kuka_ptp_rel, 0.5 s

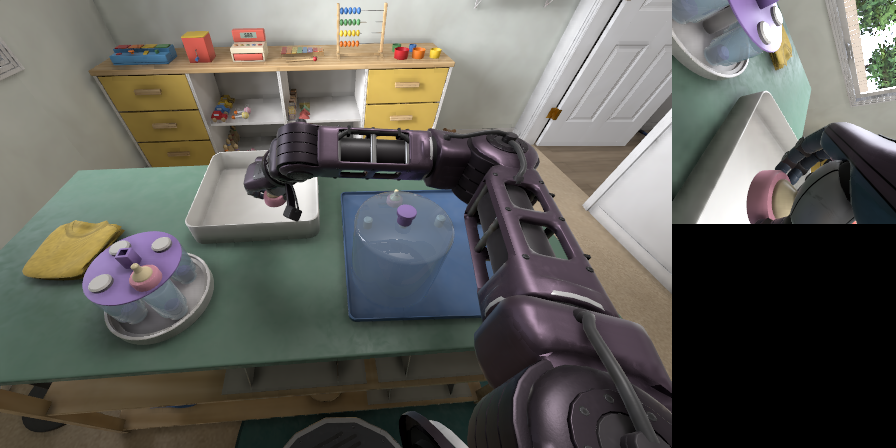R joints 87 42 -84 112 54 -65 11, 555 -83 186, 40 -29 -87, 57 82 0, 39, tips 13 13 104, 18 65 105, 4 65 105, -11 59 102, -23 61 92. Torso joints 589. Base. Head -24 47. Camera 124 -34 546, 62 -27 -73, -40 -92 0

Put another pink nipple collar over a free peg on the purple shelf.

PTP_REL {A1 1.72, A2 -19.67, A3 -3.94, A4 -7.93, A5 -4.75, A6 -3.99, A7 10.44}
GRIP(24.6)
